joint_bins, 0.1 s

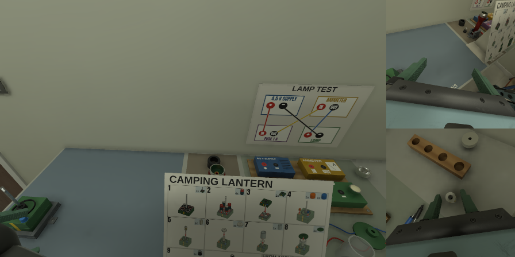R joints 57 57 -50 54 -129 40 32, 578 -655 40, 54 -31 -79, -49 -87 1, 46. L joints -36 15 68 136 -79 73 -55, 201 448 199, 76 -37 -53, -45 -89 -4, 110. Torso joints 488. Base. Camera 136 27 627, 77 25 -58, 31 -95 0

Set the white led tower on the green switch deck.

128 128 128 128 127 128 129 106 128 128 128 128 128 128 128 255 128 128 128 128
